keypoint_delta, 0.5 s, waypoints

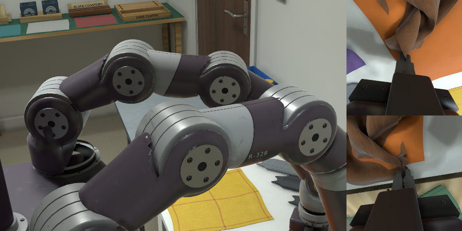R 272 752 634, 0 100 0, 97 0 26, 7. L 259 746 794, 0 100 0, -90 0 43, 2. Base. Camera 766, -2 43 90, 100 5 0

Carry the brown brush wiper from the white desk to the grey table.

R497502500495500497504500500 L500500500496500502504500498 B500500500
